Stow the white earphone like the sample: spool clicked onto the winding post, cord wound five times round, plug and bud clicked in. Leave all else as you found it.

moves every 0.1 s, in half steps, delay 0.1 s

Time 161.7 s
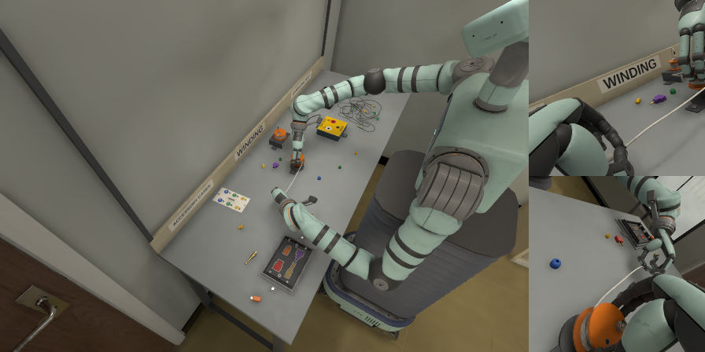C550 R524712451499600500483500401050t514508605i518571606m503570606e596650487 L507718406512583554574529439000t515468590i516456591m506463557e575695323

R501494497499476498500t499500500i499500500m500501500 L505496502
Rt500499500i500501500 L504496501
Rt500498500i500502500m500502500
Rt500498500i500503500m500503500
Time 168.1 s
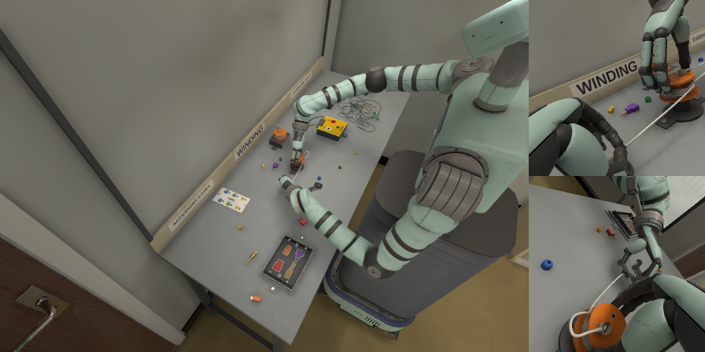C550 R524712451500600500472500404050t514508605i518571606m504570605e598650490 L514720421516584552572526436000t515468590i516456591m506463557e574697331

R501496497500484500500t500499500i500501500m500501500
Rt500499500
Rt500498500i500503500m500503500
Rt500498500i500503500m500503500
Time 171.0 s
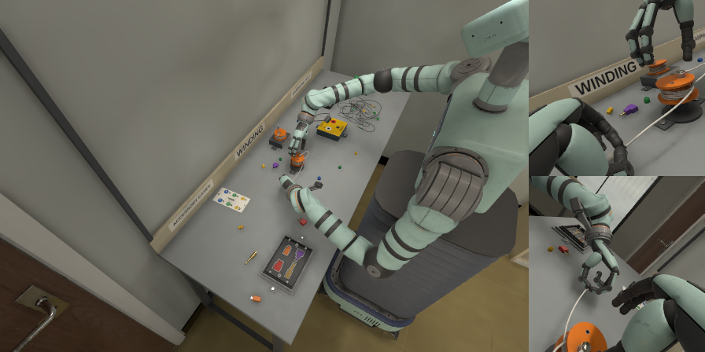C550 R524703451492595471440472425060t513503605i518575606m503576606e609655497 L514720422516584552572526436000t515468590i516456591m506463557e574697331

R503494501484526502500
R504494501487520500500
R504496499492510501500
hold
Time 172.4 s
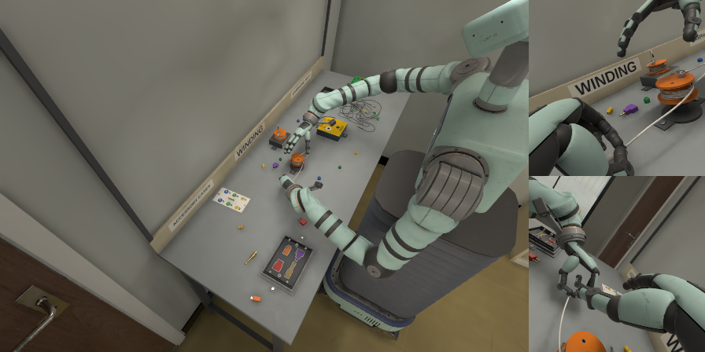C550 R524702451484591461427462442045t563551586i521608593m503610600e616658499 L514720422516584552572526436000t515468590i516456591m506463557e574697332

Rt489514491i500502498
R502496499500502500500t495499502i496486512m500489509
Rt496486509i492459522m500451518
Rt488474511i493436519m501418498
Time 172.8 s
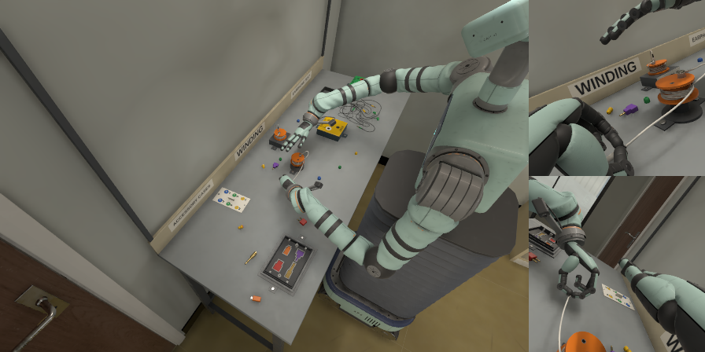C550 R524702451484591461427462443022t550585564i521615588m503625589e616657500 L514720422516584552572526436000t515468590i516456591m506463557e574697331

R502498499t479464505i496439509m502425468
Rt475465496m502456461
Rm501487475
Rt488485498i500496499
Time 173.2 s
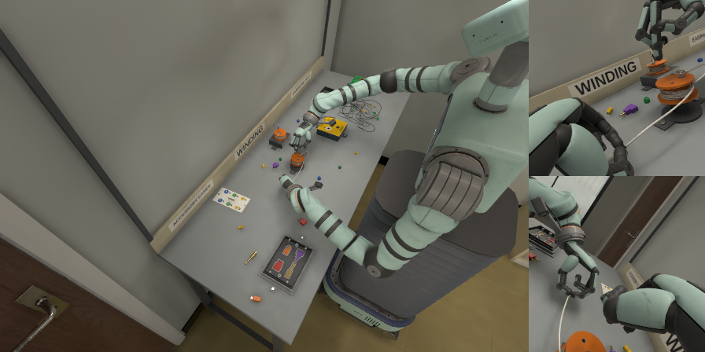C550 R524702451484591461427462443000t530553572i514548607m505539574e616657500 L514720422516584552572526436000t515468590i516456591m506463557e574697331

Rt495495498i500499500m500499495
R502502499t497497499i500499500m500500496
R503516501i500496499
R503528503
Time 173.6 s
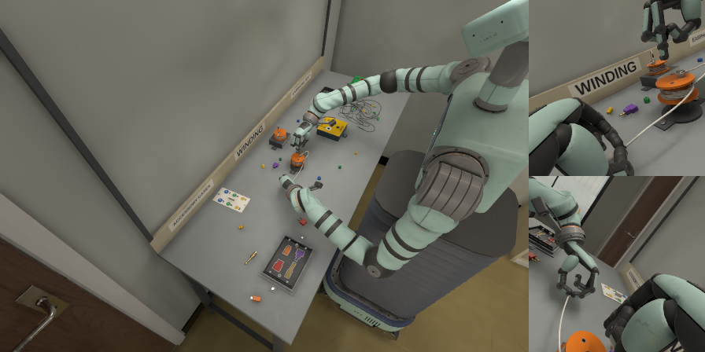C550 R524703451484591461427462443000t519539568i514544606m505537564e616658499 L514720422516584552572526436000t515468590i516456591m506463557e574697331

R503532503
R501526502
hold
R502500499
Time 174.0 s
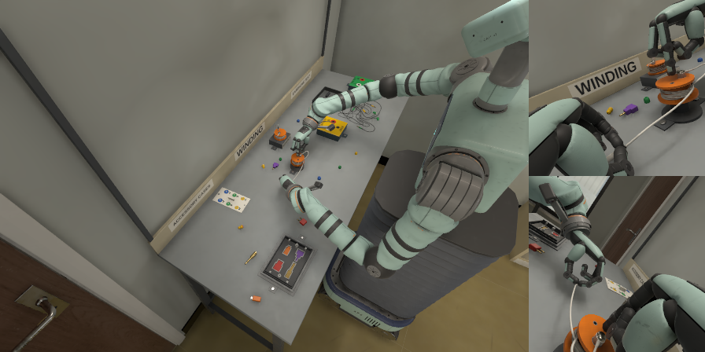C550 R524710452484591461427462443000t518537568i514540605m505537563e616662497 L514720422516584552572526436000t515468590i516456591m506463557e574697331

hold
hold
R502502499
R502508499
R502510499
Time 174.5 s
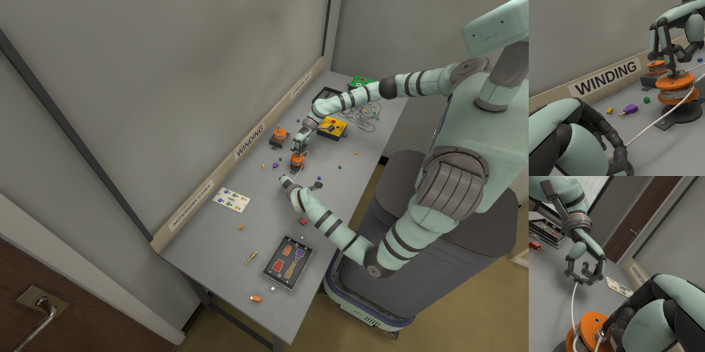C550 R524710452484591461427462443000t518537568i514540605m505537563e616663496 L514720422516584552572526436000t515468590i516456591m506463557e574697331

R502510499
R502516499
R502520499i500499500
R501520497
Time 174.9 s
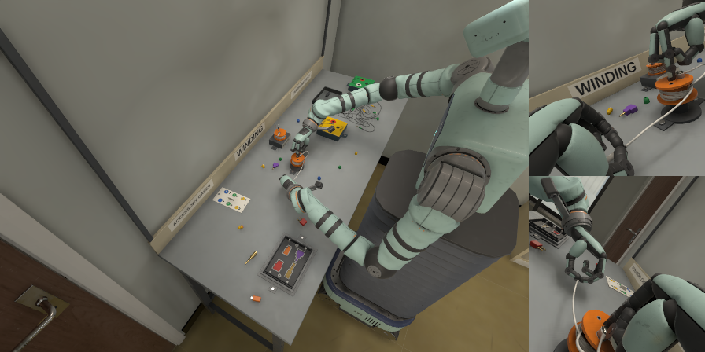C550 R524711452483590461427462443000t518537568i514541605m505537563e616663495 L515720422516584552572526436000t515468590i516456591m506463557e574697332

hold
Ri500498499
hold
R501516497
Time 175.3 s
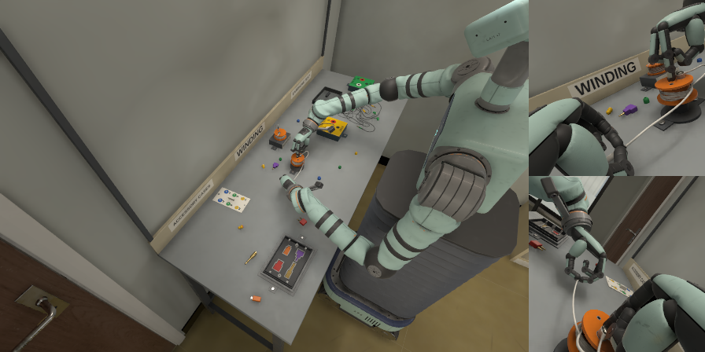C550 R524711452483590460427461444000t518537568i514541605m505537563e616664495 L515720422516584552572526436000t515468590i516456591m506463557e574697332

R502508499i500497499
R503492501i501496499
R506468504i501495498
R510444511503500497500i500498499e506458534
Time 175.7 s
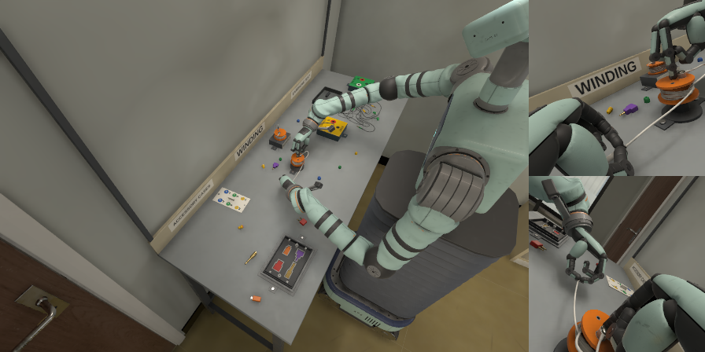C550 R524710452484591461427462443000t518537568i515540604m505537563e617663496 L514720422516584552572526436000t515468590i516456591m506463557e574697332

R527440527508500493500e512440547
R540446541513500489500
R544456546516500486500
R542468545515500484500
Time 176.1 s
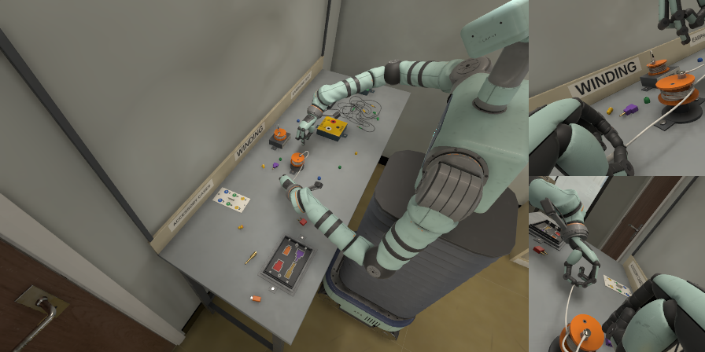C550 R531699460489594468425471441000t518537568i515539604m505537563e620652505 L515720422516584552572526436000t515468590i516456591m506463557e574697331

R531478533512500487500
R521486522507500491500
R510492511
R504494501502500499500
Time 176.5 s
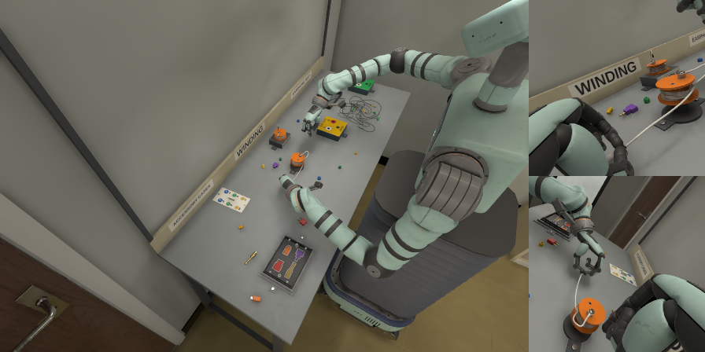C550 R537695467497597475422482440000t518537568i515539604m505537563e624643511 L514720422516584552572526436000t515468590i516456591m506463557e574697332

hold
hold
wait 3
R499498498
hold
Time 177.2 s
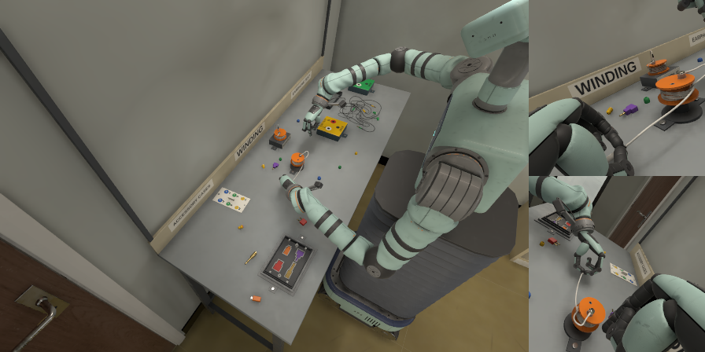C550 R537695467497597476422482440000t518537568i515539604m505537563e624642511 L514720422516584552572526436000t515468590i516456591m506463557e574697331

hold
hold
L505488509504502492500t500498500
L509480518507502483500
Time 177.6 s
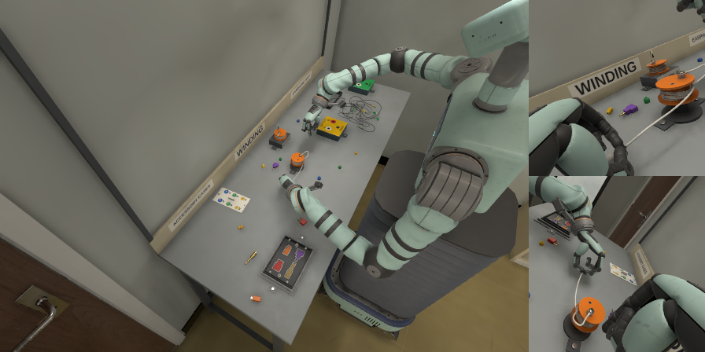C550 R537695467497597476422482440000t518537568i515539604m505537563e624642511 L515720422517583552572526436000t515468590i516456591m506463557e574697332

L509476526510504480500
L510474528511504477500
L513472529512504474500
L513472529512504474500
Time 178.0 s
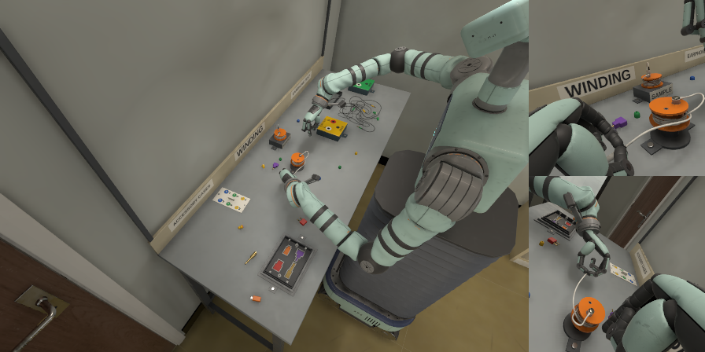C550 R537695467497597476422482440000t518537568i515539604m505537563e624642511 L517715428532576557574518435000t515468590i516456591m506463557e570696334

R501496497 L513472531512504474500
L513474531514504474500
L513478529516502473500e482492515
L511484526516502473500e479492507
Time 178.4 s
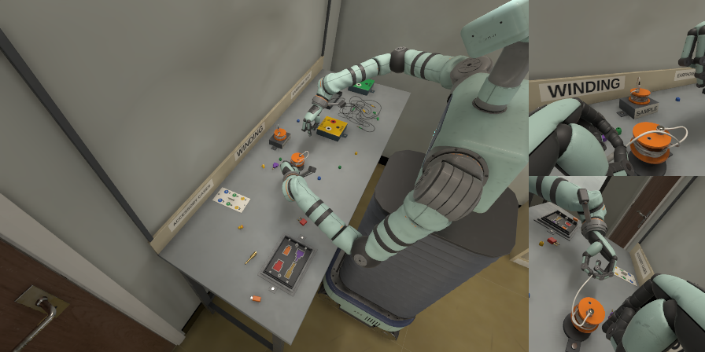C550 R537695467497597476422482440000t518537568i515539604m505537563e624642511 L520709436547562563575510434000t515468590i516456591m506463557e566695339

L511486526518500472500e484494510
L511490526520498472500e489496510
L512490528521498471500e491496512
L513492525521498469500e498500518
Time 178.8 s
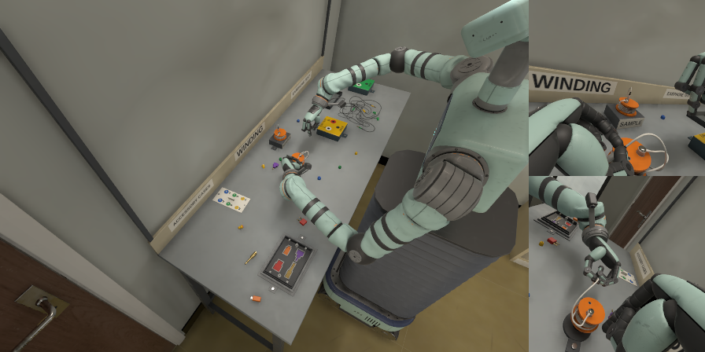C550 R537695467497597476422482440000t518537568i515539604m505537563e624642511 L523706442558541570576502435000t515468590i516456591m506463557e563694340

L513492525521498469500e499500520
L512492528520498472500e496498518
L510494522515498478500e495498517
L507496514512500485500e498498513
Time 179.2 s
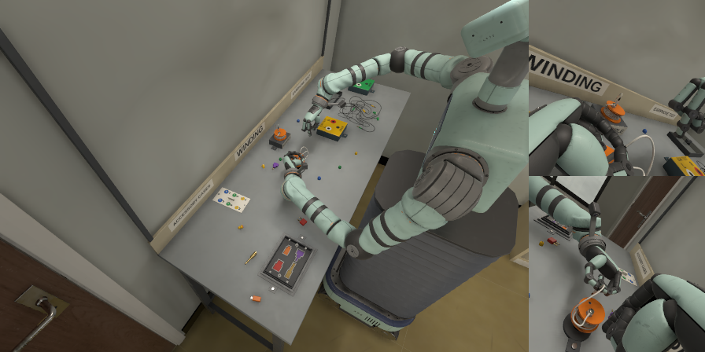C550 R537695467497597476422482440000t518537568i515539604m505537563e624642511 L526705448564516575577495436000t515468590i516456591m506463557e563694344

L506498506507500491500
hold
hold
hold
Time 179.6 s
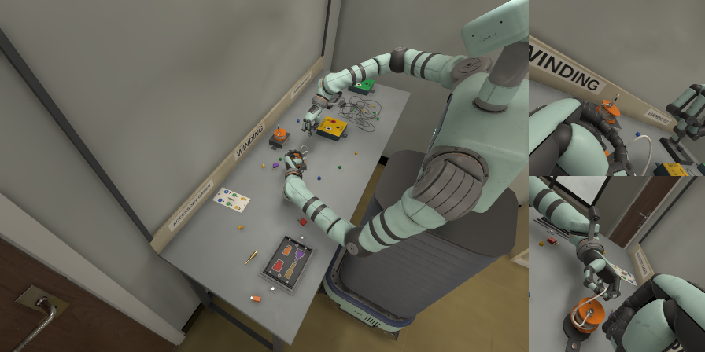C550 R537695467497597476422482440000t518537568i515539604m505537563e624642511 L526704450565509576576493436000t515468590i516456591m506463557e563694346

hold
hold
L499498498
hold
L501496497
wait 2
R505500496501508502500
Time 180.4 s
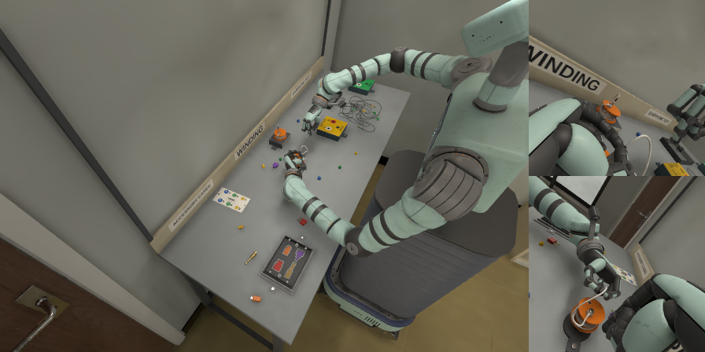C550 R537695467497597476422482440000t518537568i515539604m505537563e624642511 L526704450565510576576493436000t515468590i516456591m506463557e563694346

R507504495501516504500
R511506494505524507500
R514506491505530509500
R515506488503532509500
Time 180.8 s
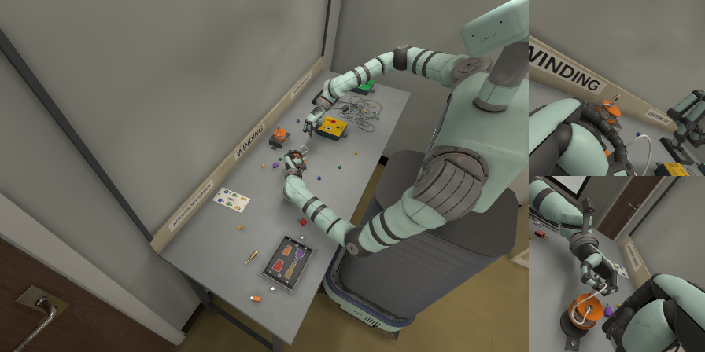C550 R538697466490597479415481451000t518537568i515539604m505537563e626640512 L526704450565510576576493436000t515468590i516456591m506463557e563694346

R514508486503530509500 L501498497
R514508486503530509500
R513508489504532511500
R511508490504534511500
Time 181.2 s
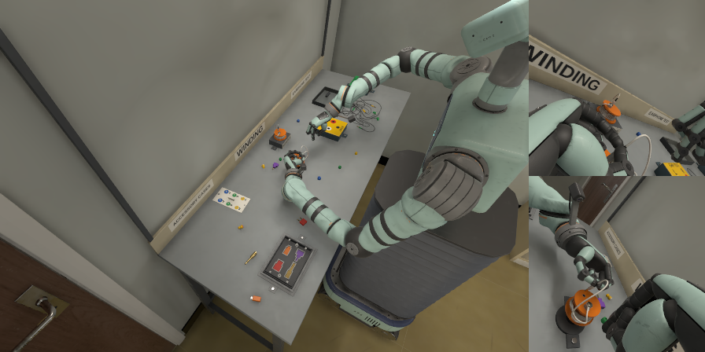C550 R540699464479597485408475471000t518537568i515539604m505537563e632643513 L526705449565510576576493436000t515468590i516456591m506463557e563694346

R511508490504534511500
R511508490506534511500
R511508490506534511500
R513508489504532511500
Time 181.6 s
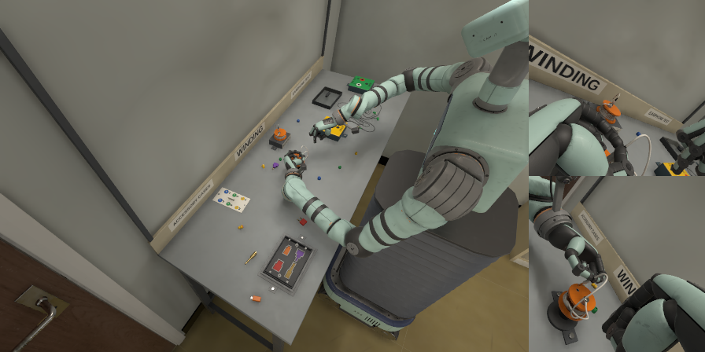C550 R542701462469595494405469494000t518537568i515539604m505537563e640661507 L526705450565510576576493436000t515468590i516456591m506463557e563694346

R512508487504532511500e517562453
R512508487505532509500
R511508490505532509500
R509506490503528509500
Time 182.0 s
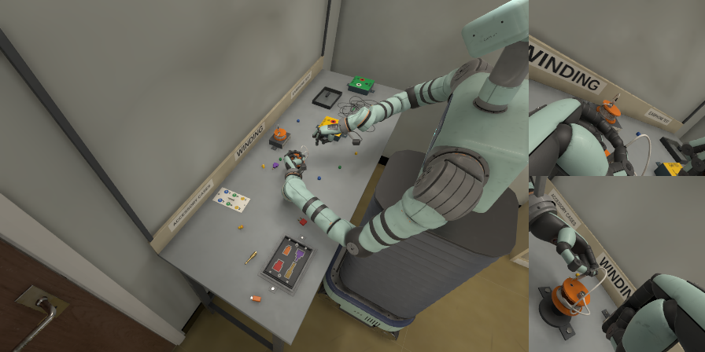C550 R545703460462592506409462516000t518537568i515539604m505537563e644675497 L526705450565510576576493436000t515468590i516456591m506463557e563694346

R507504491503520508500
R505502496503510503500
hold
R501498497
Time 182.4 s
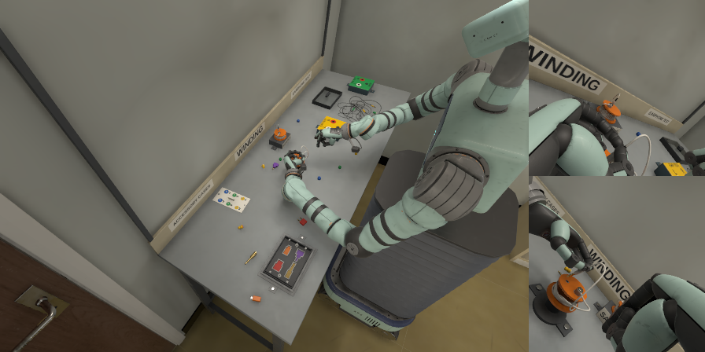C550 R546704460460591512413458526000t518537568i515539604m505537563e646683488 L526705449565510576576493436000t515468590i516456591m506463557e563694346

hold
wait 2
R502496499 L503498503502500506500
L504500505505500509500e500500506
L503500503
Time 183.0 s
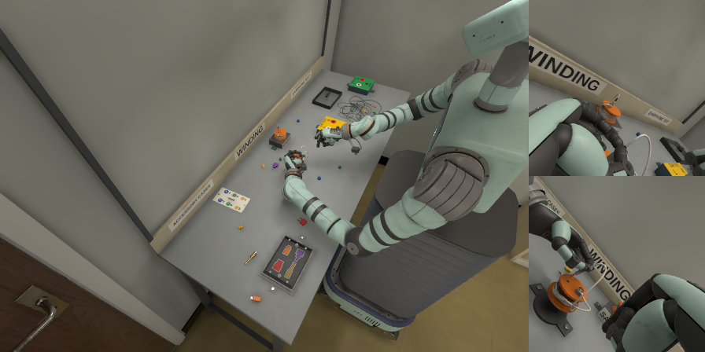C550 R546704459460591512413458526000t518537568i515539604m505537563e646683488 L526705450564510576576493436000t515468590i516456591m506463557e563694346

hold
hold
L502498499
Le492496496
L500500500
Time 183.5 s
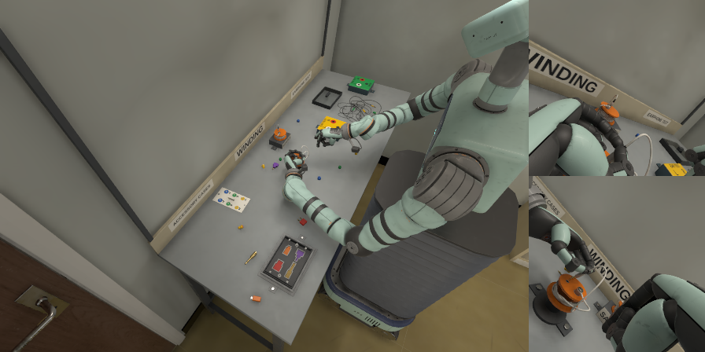C550 R546704459460591512413458526000t518537568i515539604m505537563e646683488 L527705450564510576577497436000t515468590i516456591m506463557e563694347

L499502498e490496495
L502502499e489498493
L502502499e492498495
L501500496e494498496
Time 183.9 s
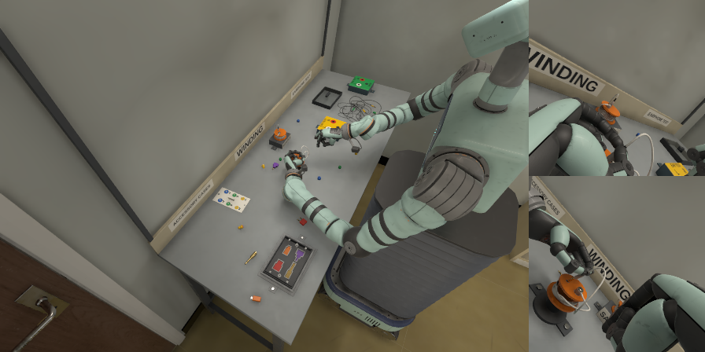C550 R546704459460591512413458526000t518537568i515539604m505537563e646683488 L527706451564510576577497436000t515468590i516456591m506463557e561693345

L498498494e497498497
L498496494e497498499
L498496494e497498499
L498496494e499498498
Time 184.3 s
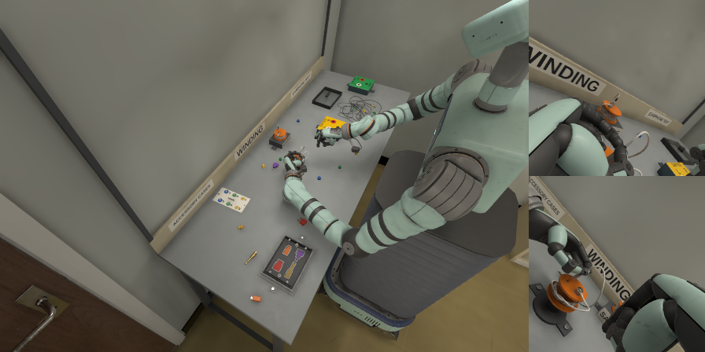C550 R546704459460591512413458526000t518537568i515539604m505537563e646683488 L526706450564510576577497436000t515468590i516456591m506463557e560693344

L498496494e499500498
L498498494e499500498
L498498494e497500499
Le497498499
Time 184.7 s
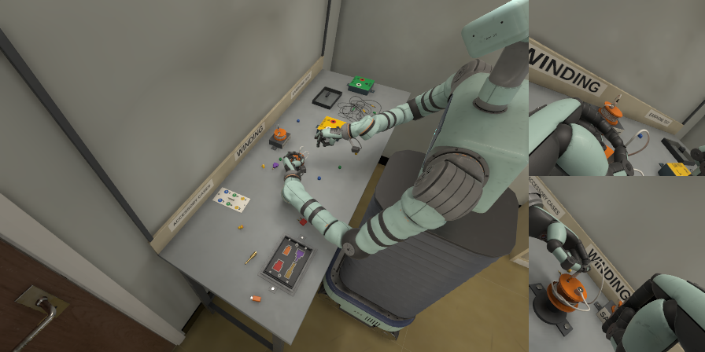C550 R546704459460591512413458526000t518537568i515539604m505537563e646683488 L525706449564510576577497436000t514468591i516456591m506463557e560693344

Lm500500499
hold
hold
L501500497
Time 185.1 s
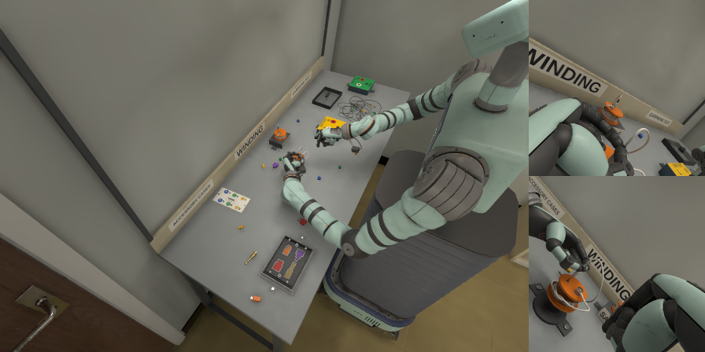C550 R546704459460591512413458526000t518537568i515539604m505537563e646683488 L525706449564510576577497436000t514468591i516456591m506463556e560692344

hold
L501502497
L501502497
L501504497t500497499i501504498
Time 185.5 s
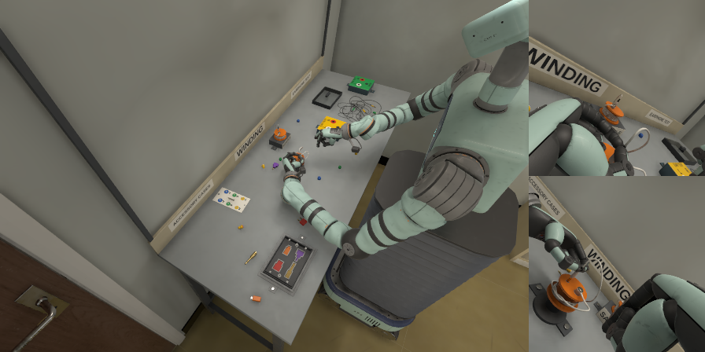C550 R546704459460591512413458526000t518537568i515539604m505537563e646683488 L525707449564510576577497436000t515468591i516456591m506463556e560693344

Li501504497m500500499
L500502500t500496498i501505497m500499498
Lt500495498i501506496
Lt500494497m500499498
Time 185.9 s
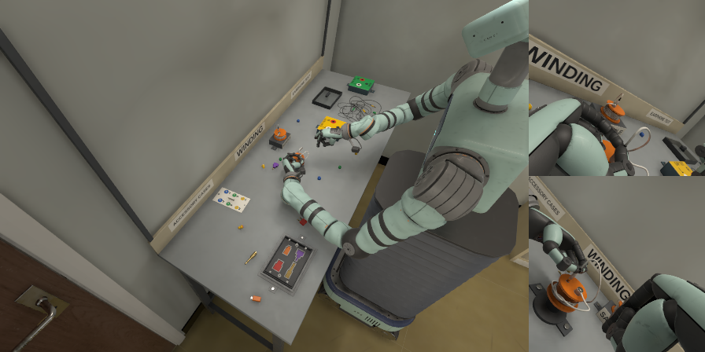C550 R546704459460591512413458526000t518537568i515539604m505537563e646683488 L525708449564510576577497436000t515468591i516456591m506463554e560693344

Li502507495
Lt500492496i502508494
L501500497t501488494i503511492
L501504497t500492496i501508494
L501508497t500491495i502510493
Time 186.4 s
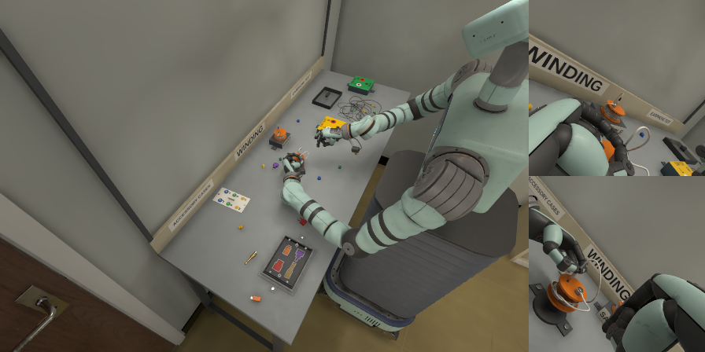C550 R546704459460591512413458526000t518537568i515539604m505537563e646683488 L525708449564510576577497436000t515468590i516456591m506462553e560693344

L501510497t500490494i502511492
L501510497t500489493i502512491
L499512498t500487493i502513490
L499512498t501487492i503514489
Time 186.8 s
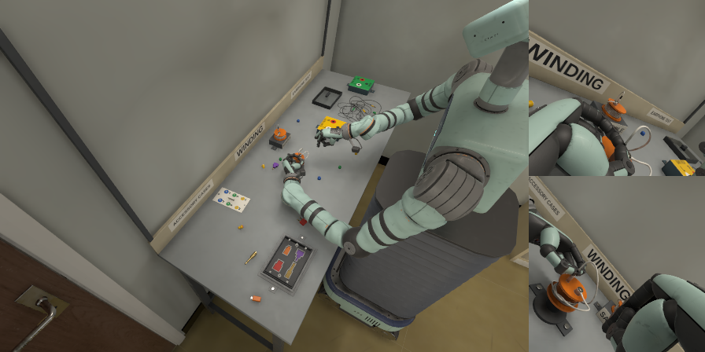C550 R546704459460591512413458526000t518537568i515539604m505537563e646683488 L525710449564510576577497436000t516467590i516456592m506462553e560693345

L501514496
L501518496t501486491i503513490
L501522496
hold
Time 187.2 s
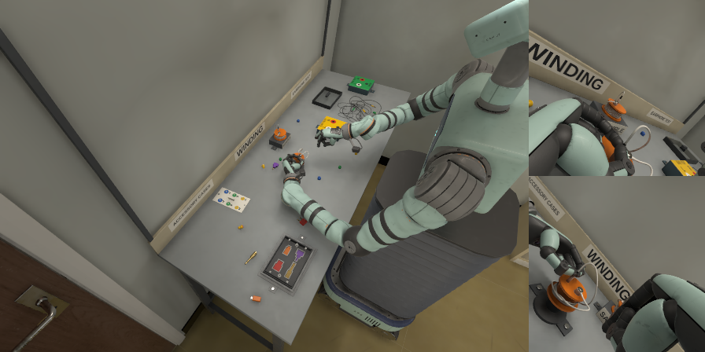C550 R546704459459591512413458526000t518537568i515539604m505537563e646683488 L525710449564510576577498436000t516467590i516456591m506462553e560693346

hold
hold
L501514496
L501506496t501489494i502510494e497500491
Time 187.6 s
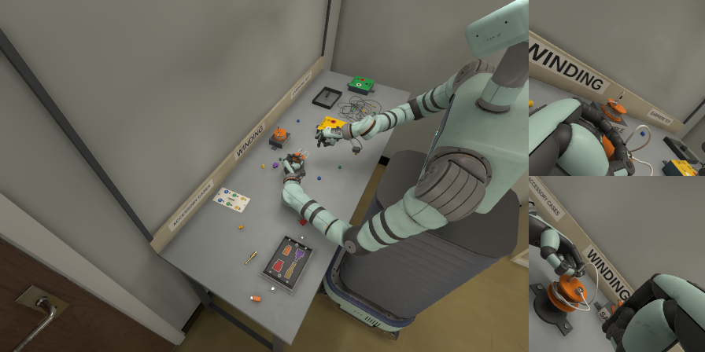C550 R546704459459591512413458526000t518537568i515539604m505537563e646683488 L525710449564510576577498436000t516467590i516456591m506462553e560693346

L501498497t500496498i500504498e495498487
L501492497t500501500i500499500e497498491
Lt500502500e499498496
L503492497i500498500
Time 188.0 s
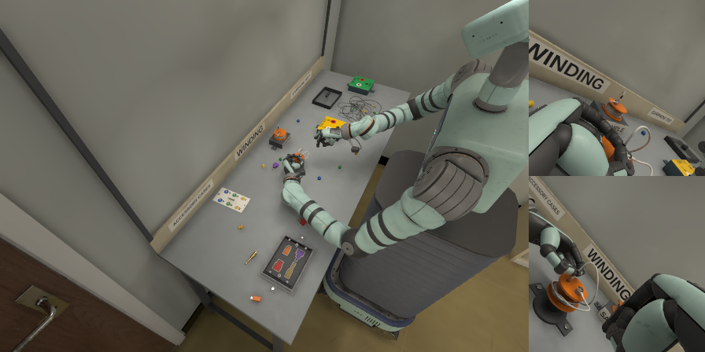C550 R545705460460591512413458526000t518537568i515539604m505537563e646683488 L525709449564510576577497436000t515468590i516455592m506462553e559693344

Lt501503500i500497500
Lt500506500i499492500m500500501
Lt499508501i499490500m500501504
Lt499506500i499493500m500502506
